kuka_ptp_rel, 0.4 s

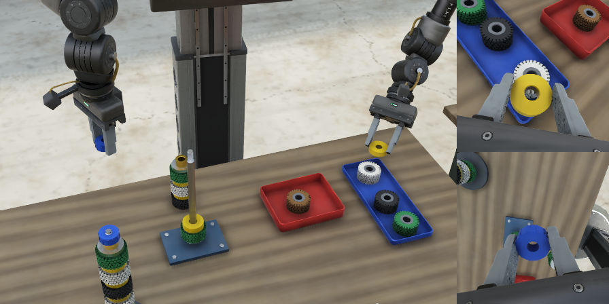R joints 116 37 -128 106 -64 14 -145, 518 -312 1079, 0 0 -100, -87 -50 0, 35. L joints 44 74 -120 110 28 -2 -128, 356 363 842, 58 -52 -63, -67 -75 0, 46. Torso joints 846. Camera 1532 -260 1890, -75 15 -64, 19 98 1

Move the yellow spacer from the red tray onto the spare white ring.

R: PTP_REL {A1 0.06, A2 0.02, A3 0.03, A4 0.15, A5 -0.03, A6 -0.04, A7 0.11}
R: GRIP(25.3)
L: PTP_REL {A1 1.85, A2 -5.06, A3 -0.74, A4 -2.32, A5 -0.12, A6 -3.02, A7 2.08}
L: GRIP(36.6)
